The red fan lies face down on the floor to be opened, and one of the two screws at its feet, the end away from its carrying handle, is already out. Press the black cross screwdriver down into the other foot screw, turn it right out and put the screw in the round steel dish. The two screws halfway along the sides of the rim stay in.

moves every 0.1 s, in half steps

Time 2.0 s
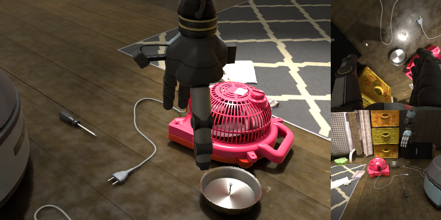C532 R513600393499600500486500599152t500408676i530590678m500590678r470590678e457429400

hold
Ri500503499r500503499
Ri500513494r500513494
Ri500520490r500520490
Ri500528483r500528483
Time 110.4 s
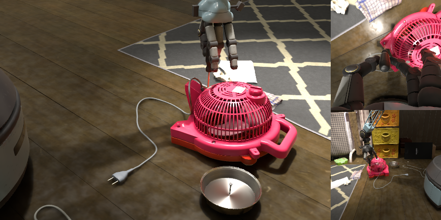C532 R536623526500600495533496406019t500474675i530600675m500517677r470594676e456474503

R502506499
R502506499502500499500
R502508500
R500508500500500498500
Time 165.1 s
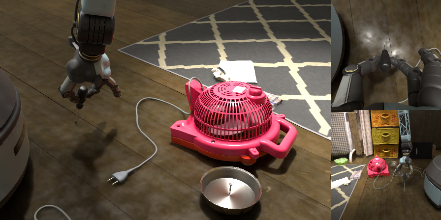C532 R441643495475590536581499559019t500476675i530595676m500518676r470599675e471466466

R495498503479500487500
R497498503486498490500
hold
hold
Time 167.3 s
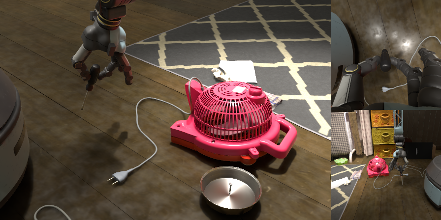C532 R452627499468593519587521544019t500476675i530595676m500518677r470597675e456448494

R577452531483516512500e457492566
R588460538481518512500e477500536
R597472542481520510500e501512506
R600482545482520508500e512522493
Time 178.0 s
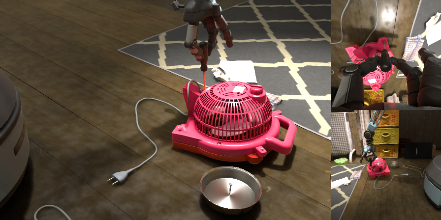C532 R531622526513599496565494575019t500476675i530595676m500518677r470595676e459462495

R502502511
hold
hold
hold
R502500500
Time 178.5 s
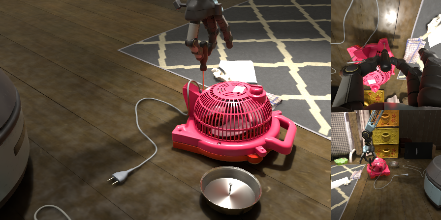C532 R531622527510599494566498575019t500476675i530595676m500518677r470595676e459464496

R501502502
R501504502
R500504500
R500504498
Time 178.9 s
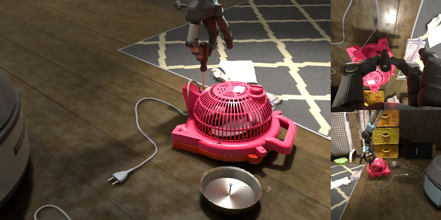C532 R531623528510599494566498575019t500476675i530595676m500518677r470595676e459465496

R500506498
R502510500
R500512500
R498512500
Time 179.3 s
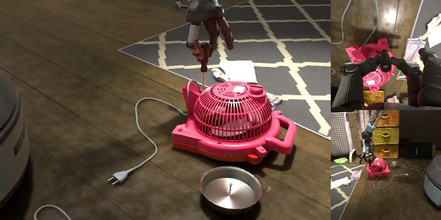C532 R532624528510599494566498575019t500476675i530595676m500518677r470595676e460466496

hold
hold
R497510497498468501500
R494508499495434503500
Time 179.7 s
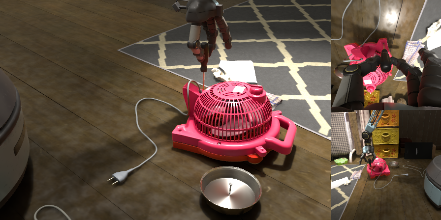C532 R532624528510599495554499584019t500476674i530595676m500518677r470595676e460466495

R494508499495418503500
R494510499495416503500
R495508497493416502500
R493508496496420501500
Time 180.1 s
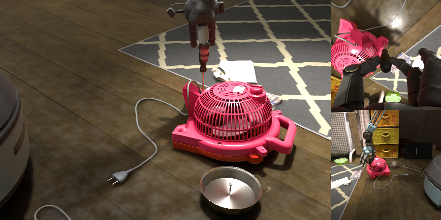C532 R531624528511599497497503600019t500476675i530595676m500518677r470595676e464465488

R495508497498448501500
hold
hold
hold
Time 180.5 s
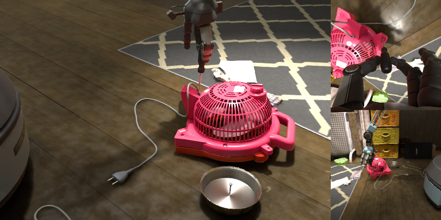C532 R530624528511599498482504598019t500476675i530595676m500518677r470595676e465465485

hold
hold
hold
hold
Rt500511497m500481492r500499500
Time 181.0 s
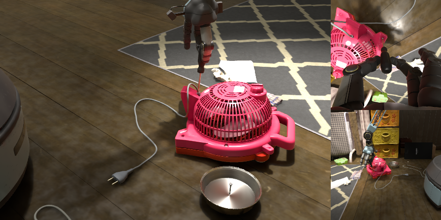C532 R530624528511599498482504598019t500476675i530595676m500518677r470595676e465465485

Rt500508498m500484494e509506482
Rt500507498m500486494e514508466
Rt500506498m500488495e518512459
Rt500506499m500489496e516512459
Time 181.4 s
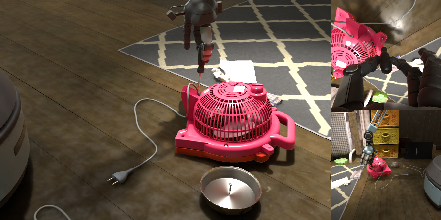C532 R530624528511599498482504598020t500476675i530595676m500519677r470594676e467466480

Rt500505499m500490496e517516457
Re517518457
R499504498t500505499m500491497e517520457
Rt500504499e515520456
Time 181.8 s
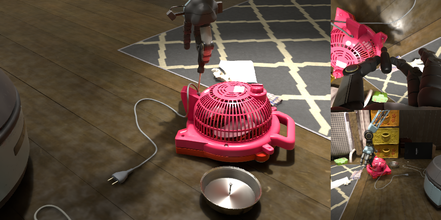C532 R530624528511599498482504598021t500475675i530595676m500519677r470594676e471469471

Re515524456
Re516530452
Re513530454
Re511530453
